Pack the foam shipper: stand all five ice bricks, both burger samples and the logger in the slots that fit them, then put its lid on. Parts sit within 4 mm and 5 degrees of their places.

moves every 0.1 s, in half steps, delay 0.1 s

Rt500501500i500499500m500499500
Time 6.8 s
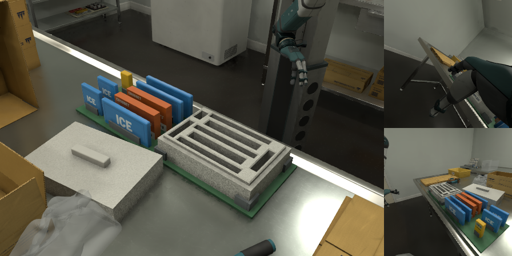C536 R599660541508588453506452412096t515488623i521606624m504606625e596563529

R502502480496500499500t500512501i500488501m500488500
R507506449489500499500t500511501i500487501
R510504421484498501500t500514501i500487501m500488500
R511498404482498504500t500513500i500488500m500488500
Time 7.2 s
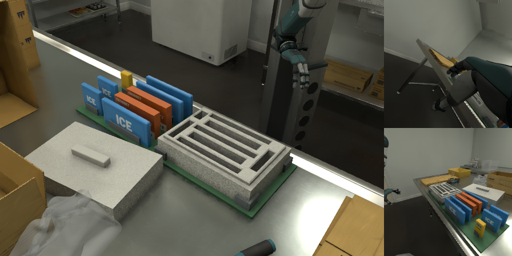C536 R600660532509584447506447416079t515500624i521592626m504594625e596561529

R509486398483498507500t500512500i500489500m500488500
R507476399489496510500t500512500i500490500m500488500
R508462401493496517500t500511500i500490500m500488500
R507450403498494520500t500503500i500498500m500499500
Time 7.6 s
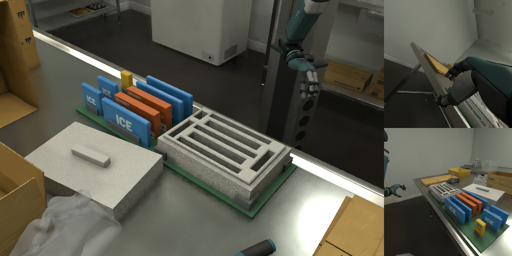C536 R602656510504580440513440421050t515515625i521579626m504579625e596550527

R505438410502494525500t501510499i500493499m500497499
R503430417505492528500t500503500i500497500m500497500
R500424422507492529500t500506499i500494499m500495499
R500422422509490529500t499499500i500501500m500497500
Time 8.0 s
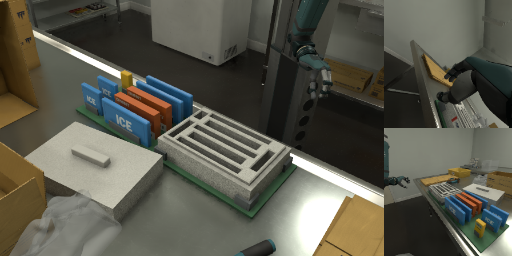C536 R602642492492581442528446421039t515521624i521573625m504575625e596527527

R500422422512490530500i500501500
R498422423512490530500
R496422423511488528500
R496422423509488529500t500499500
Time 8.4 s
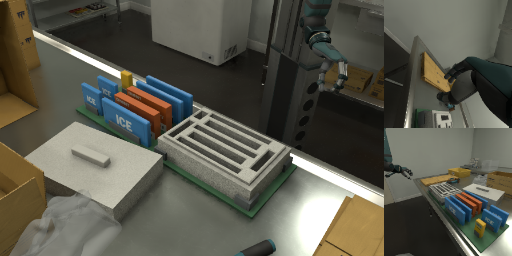C536 R601626476479582447544460420039t515520624i521574625m504574625e595505533

R496422423509488529500
R496422423511488528500
R495422424511486528500
R495422424511486528500
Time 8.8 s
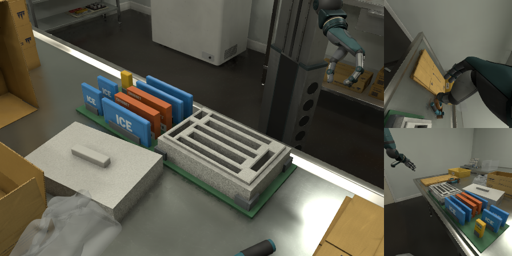C536 R600610461467580451558476422040t515519624i521574625m504574625e594491540

R493422425510486526500
R493424425510486526500
R493430431510486524500
R493440439509488520500
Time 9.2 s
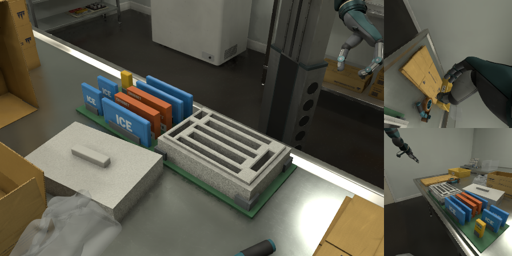C536 R598595445457577452569494428040t515519624i521574625m504574625e593485544

R495458459506492513500
R496480482
hold
hold
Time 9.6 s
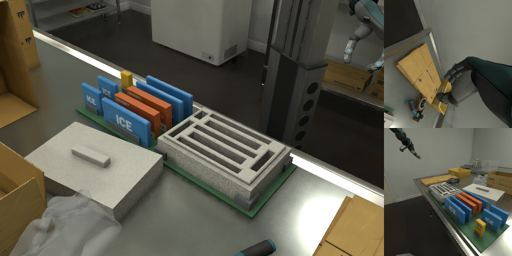C536 R597589440455576453572500430040t515519624i521574625m504574625e593485545

hold
R500502500
R500510500e500510500
R500520500e500522500
R501532502e501532502
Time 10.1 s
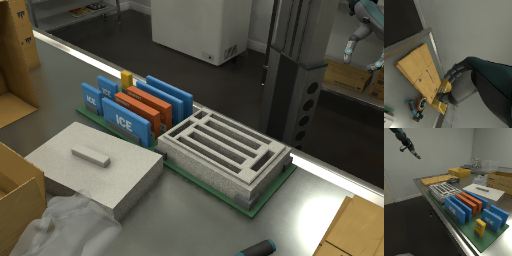C536 R597591440455576453572500430040t515519624i521574625m504574625e593487545

R500540500e500540500
R500548500e501546497
R500554500e501550496
R500552500e501548496
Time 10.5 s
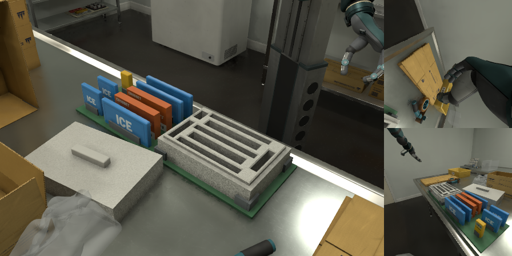C536 R597600440455576453572500430040t515519624i521574625m504574625e593496544

R500544500e500542500
R501540502e500540500
R499538503e501540502
R500542500e501542502
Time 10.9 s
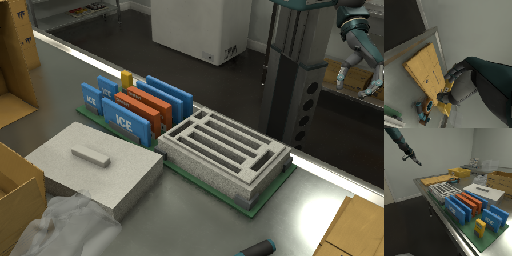C536 R597609440455576453572500430040t515519624i521574625m504574625e593505544

R500544500e500544500
R500542500e500542500
R500540500e501540502
R500542500e500542500
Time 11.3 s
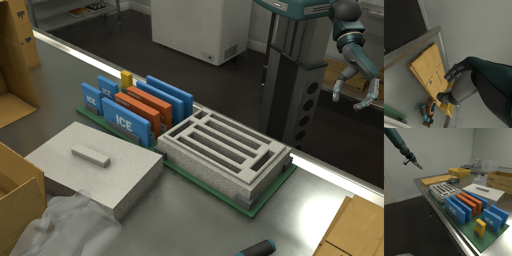C536 R597618440455576453572500430040t515519624i521574625m504574625e593514544

R501542502e500542500
R498542501e500542500
R498538501e501540502
R500540500e501542502
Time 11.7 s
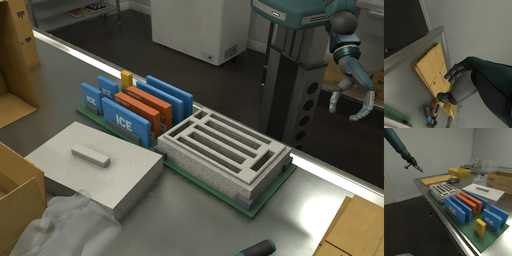C536 R597627440455576453572500430040t515519624i521574625m504574625e593523544

R501542502e500544500
R500544500e500544500
R500542500e500542500
R500542500e500542500
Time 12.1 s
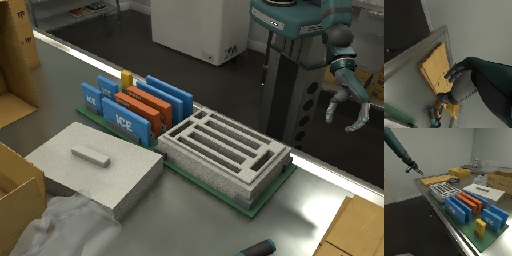C536 R597636440455576453572500430040t515519624i521574625m504574625e593531544

R501542502e500542500
R500538500e501540502
R500532500e499536504
R500520500e500528506
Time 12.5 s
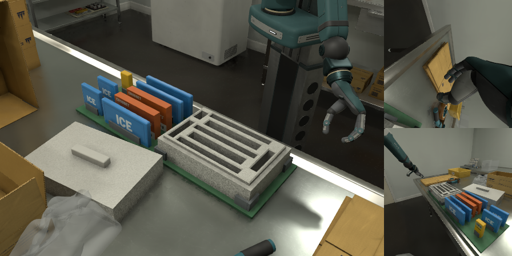C536 R597645440455576453572500430040t515519624i521574625m504574625e593540544

R499510503
hold
hold
hold
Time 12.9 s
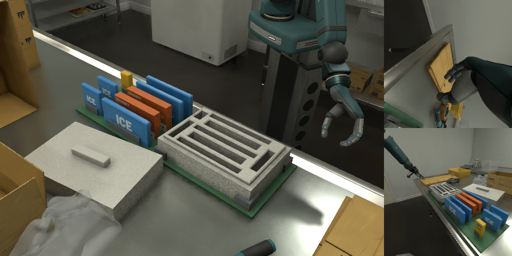C536 R597646440455576453572500430040t515519624i521574625m504574625e593541545

hold
hold
R500500500 B500500497
B501500489
B501500478
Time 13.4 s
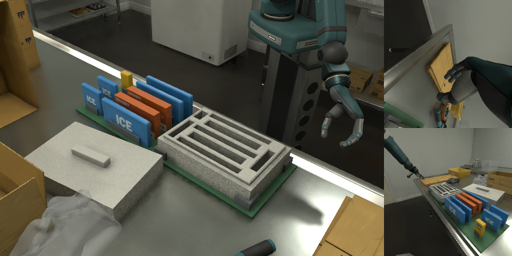C536 R596646440454576453571500430040t515519624i521574625m504574625e592541545

B502500467
R498500501 B503500457
R498500501 B504500448
B504500440
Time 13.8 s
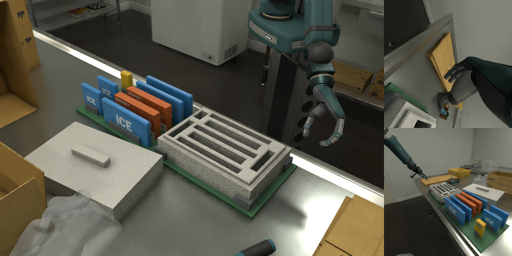C536 R577646441450576458564500423040t515519624i521574625m504574625e582541546

R496500501 B504500433
R498500501 B505500426
R498500501500500500500 B505500421
B505500418
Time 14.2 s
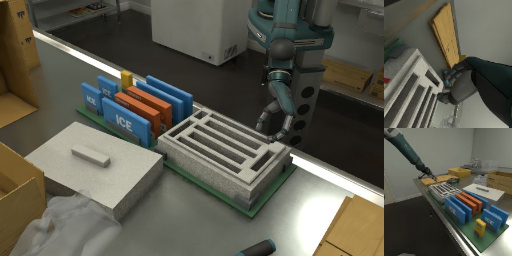C536 R541646448442576469548500412040t515519624i521574625m504574625e566541550

B505500416
B506500415
B506500415
B506500417
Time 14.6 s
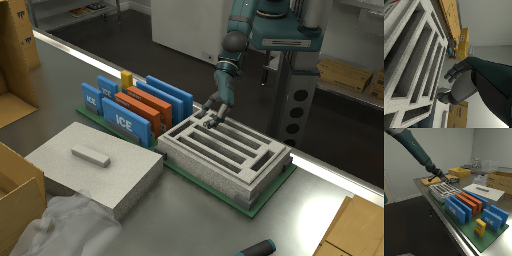C536 R500646467437576484525500403040t515519624i521574625m504574625e549541560

B505500421
B505500426
B504500432
B504500439
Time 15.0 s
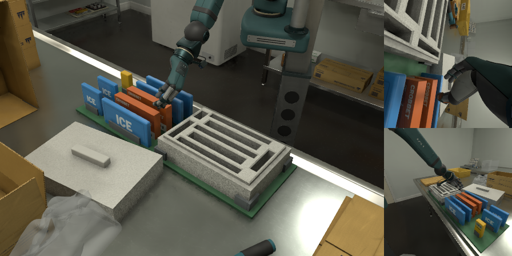C536 R468646492435576498503500400040t515519624i521574625m504574625e536541571

B504500447
R502500499 B503500456
B502500466
B502500476
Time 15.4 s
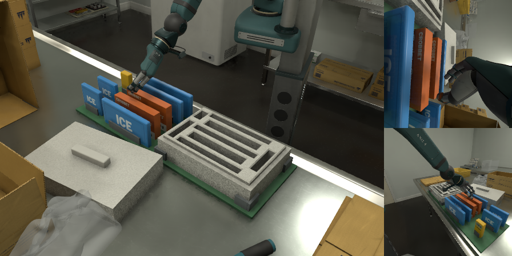C536 R450646512435576507489500401040t515519624i521574625m504574625e530542580

R502498499 B501500487
R502500499 B498500493
B489500490
B477500478
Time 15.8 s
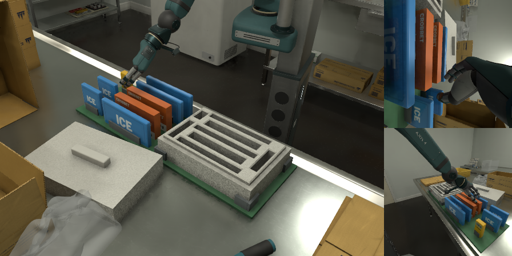C536 R446646517436576510485500401040t515519624i521574625m504574625e530541581

R501498502 B465501465
B454502454
B445503445
B438503438
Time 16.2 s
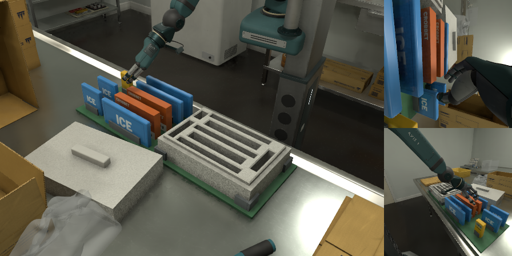C536 R449646526437576517474500403040t515519624i521574625m504574625e540541580

R500498500 B434504433
B431504430
R499500503 B432504430
B435504433
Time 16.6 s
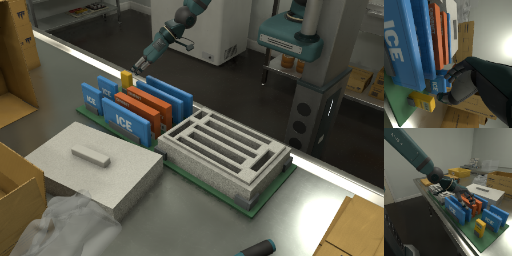C536 R457646540441576529456500410040t515519624i521574625m504574625e557541576

B440504438
B447503447
R500500500 B456502457
B467501467
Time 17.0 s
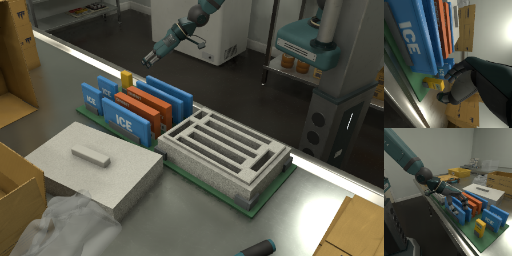C536 R466646551447576539441500419040t515519624i521574625m504574625e570541570

R498500501 B480501479
R498502501
hold
hold
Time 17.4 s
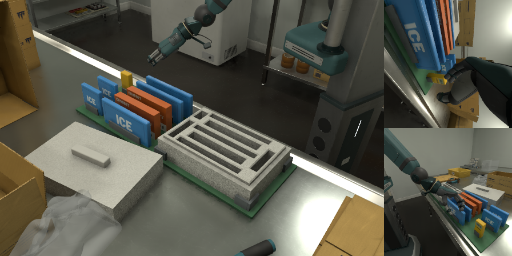C536 R469646553449576541437500422040t515519624i521574625m504574625e573542567

hold
R501498497
hold
R500500500
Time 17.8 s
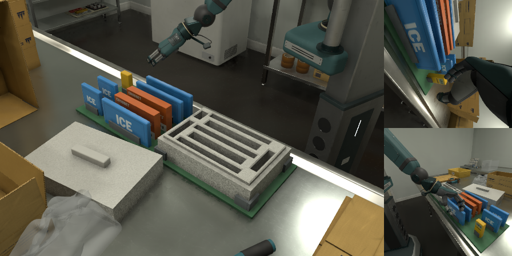C536 R469646554449576541437500422040t515519624i521574625m504574625e573541568

hold
hold
hold
R476500497
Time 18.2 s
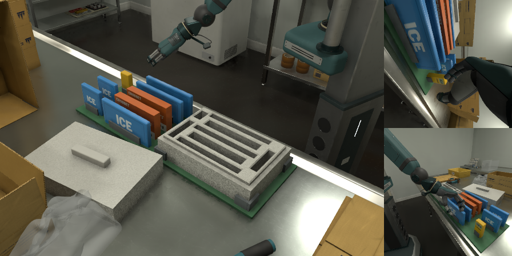C536 R468646554449576541437500422040t515519624i521574625m504574625e572542568

R448500494
R425500490
R416502487
R414504488500502500500
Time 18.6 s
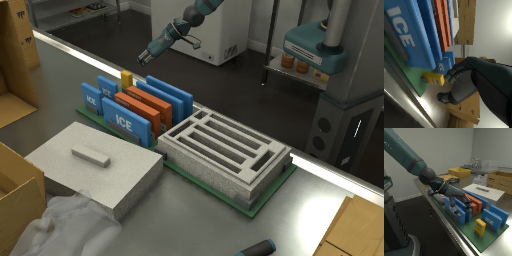C536 R455646552450576541437500422040t515519624i521574625m504574625e566550567

R418510486
R434522490
R453530490498500501500
R475522495
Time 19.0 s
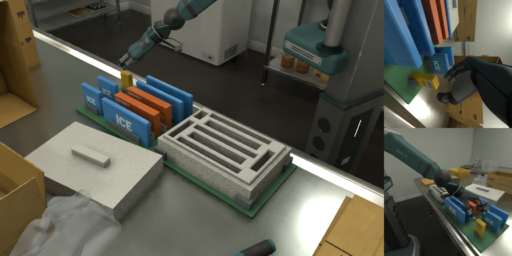C536 R441650550451577541436501423040t515519624i521574625m504574625e559565566

hold
hold
hold
R499512498
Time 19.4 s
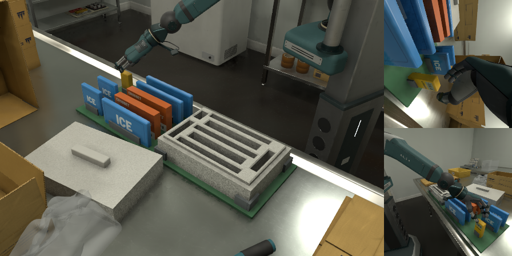C536 R440651550450576541436500423040t515519624i521574625m504574625e558567566

R499524498500500500500
R500536500
R500538500
R501536502
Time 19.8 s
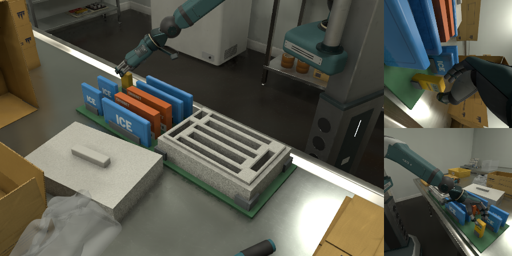C536 R440658550450576541436500423040t515519624i521574625m504574625e557571565

R500526500
R500514500
hold
hold
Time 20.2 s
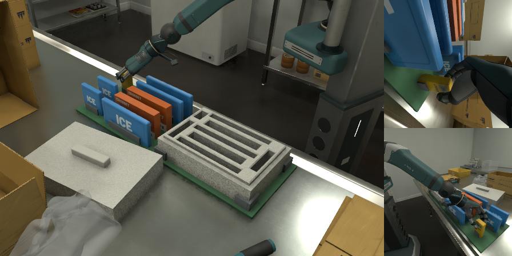C536 R439661550450576541436500423040t515519624i521574625m504574625e556573565

Rt500505500i500495500m500496500
hold
Ri500495500m500496500
Rt500504500i500495500m500496500
Ri500495500m500496500
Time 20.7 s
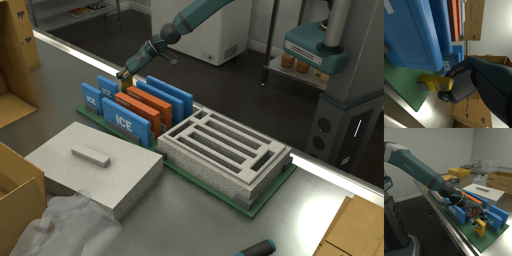C536 R439661550450576541436500423030t515524624i521568625m504569625e556573565

Rt500503500i500495500m500496500
Rt500503500i500495500m500496500
Rt500504500i500495500m500496500
Rt500499500i500499500m500496500
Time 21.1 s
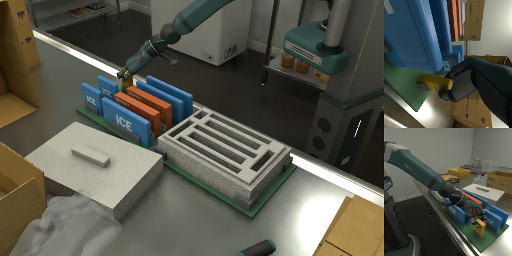C536 R439661550450576541436500423022t515527624i521564626m504564625e556573565

Rm500496500
Rt500502500i500497499m500501500
Rt501511498i500492498m500499499
Rt502520495i499487496m500497498
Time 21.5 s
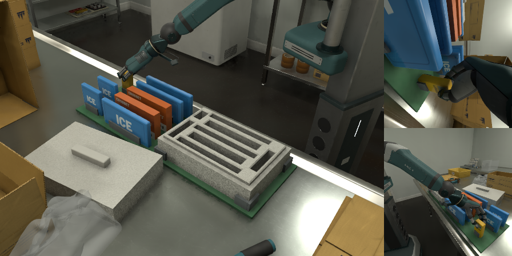C536 R439661550450576541436500423020t515528624i521562626m504563625e556573565

Rt502523492i499484494m500493497
R503496501t502522493
R503478501
R500454500
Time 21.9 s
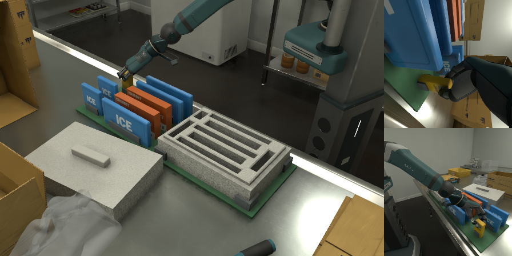C536 R440660550450576541436500423019t515529624i521562625m504563624e557572565

R504424501
R509404501
R513390502
R522392497500498500500
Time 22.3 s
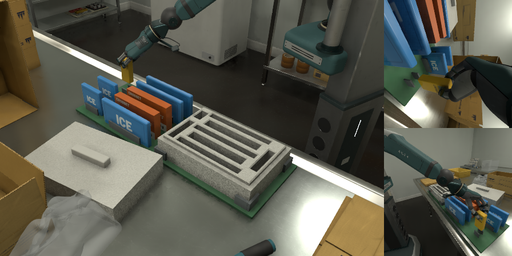C536 R442639550450576541436500423019t515529624i521562625m504563624e561560566

R539416471500494500500
R555444442499490498500
R566470424499488498500
R572488418500486500500
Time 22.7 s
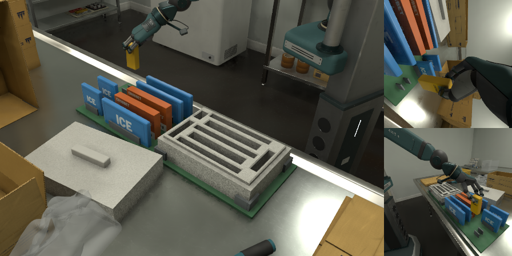C536 R453629538447576537442500419019t515529624i521562625m504563624e570546563

R576498417500484500500
R578500416501484497500
R581500419499484498500
R584500423500484500500
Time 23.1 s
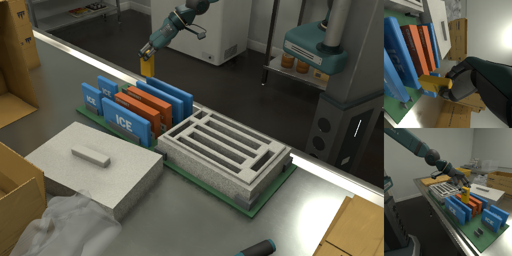C536 R467629523444576532451500413019t515529624i521562625m504563624e578538558

R587500426500484500500
R590500427499484498500
R593500430499484498500
R595498436499482498500
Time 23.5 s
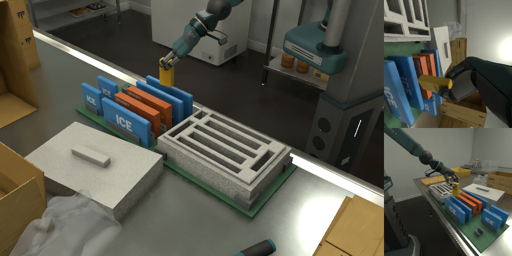C536 R485629508440576525461500408019t515529624i521562625m504563624e587532554

R598498439500482500500
R597498444500482500500
R590500452499484498500
R574500462501488497500
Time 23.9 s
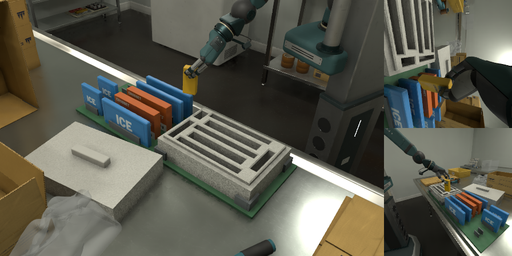C536 R504628497438576518473500404019t515529624i521562625m504563624e596526552

R545500477501492497500
hold
hold
hold
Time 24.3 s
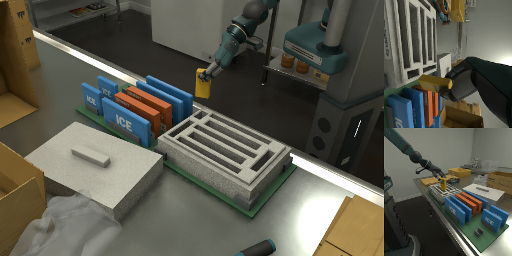C536 R510629494438577516476501403019t515529624i521562625m504563624e599525552

R502500499 B500500501
B505500505
B514500513
B525500520
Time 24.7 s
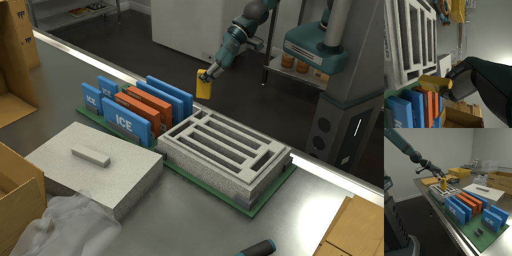C536 R511629491437577513480501402019t515529624i521562625m504563624e598525552

B535500525
R499498503498500501500 B544501533
R500498500 B552501542
R501500497 B558502549
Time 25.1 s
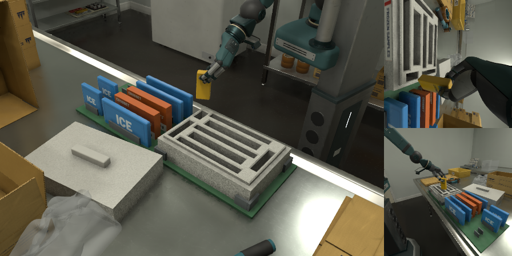C536 R510628492436576507489500401019t515529624i521562625m504563624e590525561

B564502555
B568503561
B571503564
B572503566
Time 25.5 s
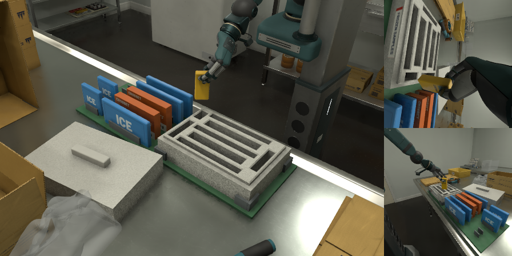C536 R509629492436577495507500400019t515529624i521562625m504563624e575525574

R502500499 B571503565
B569503565
B565503562
B560503558
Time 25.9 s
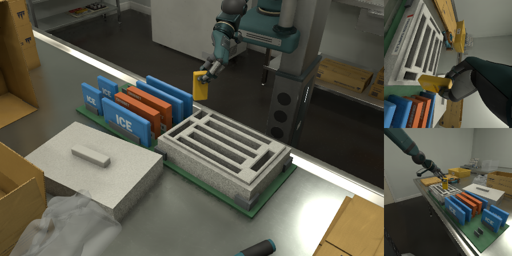C536 R508629491438577484525500403019t515529624i521562625m504563624e558525584

B553502551
B546501543
R500498500 B537501535
B527501528
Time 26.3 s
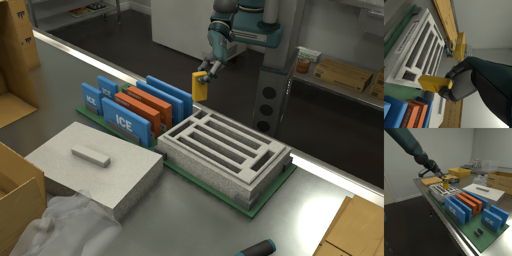C536 R507629490440577476537500407019t515529624i521562625m504563624e545525589

B516500517
R500500500 B508500507
B508500509
B518500520
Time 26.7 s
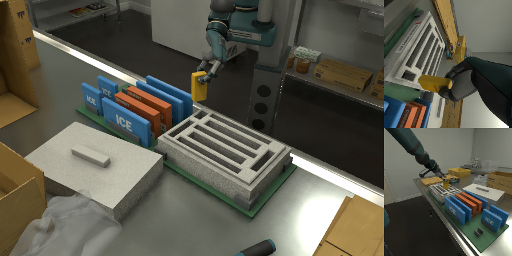C536 R507629490441576474540500408019t515529624i521562625m504563624e542525590

R500500500 B532501534
B544502544
R499500503 B554503552
B561503558
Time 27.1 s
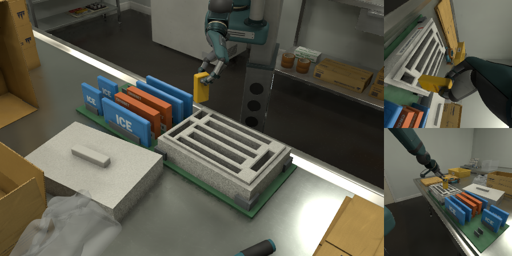C536 R509629489445576466553500415019t515529624i521562625m504563624e531525592

R502498499 B565504562
B566504565
B566504564
B562503559
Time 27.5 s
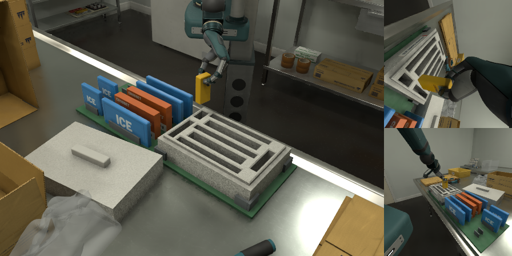C536 R510628487452577457566500425019t515529624i521562625m504563624e513525593

B555503553
B545502545
R503500501 B534501534
B522501520
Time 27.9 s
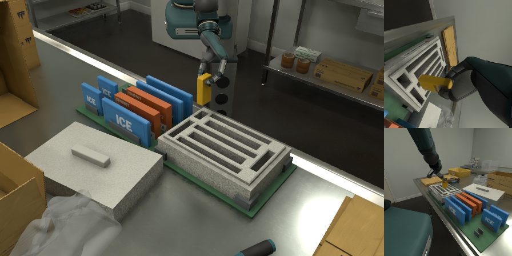C536 R510629486458577451575500434019t515529624i521562625m504563624e499525592

Rt501522492i499485495
R500500500
hold
hold
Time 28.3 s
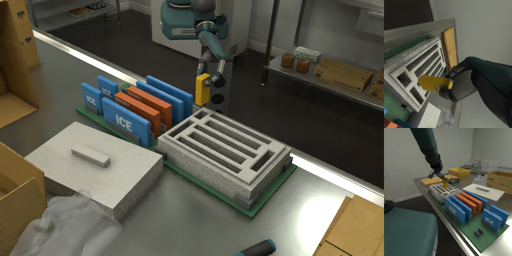C536 R510629486458576451576500435018t514529624i521562626m504563625e497525591

hold
hold
hold
hold
